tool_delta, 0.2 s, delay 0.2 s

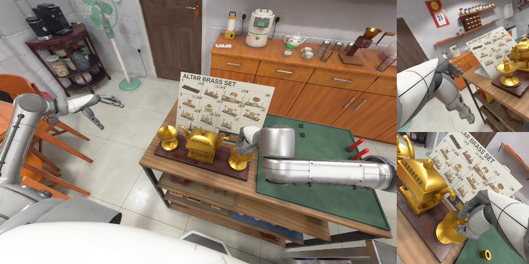R 175 519 337, 0 100 1, -4 -1 100, 14, tips 16 33 134, 26 62 135, 6 63 135, -11 46 60. L -373 475 474, 44 89 12, -55 38 -75, 104, tips 9 10 133, 25 -112 135, 6 -113 135, -11 -113 131. Base. Camera 652, 0 78 63, 100 0 0

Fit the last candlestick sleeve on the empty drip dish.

R500500500500500500507t500496500i500505500m500505500r500500500 L500500500
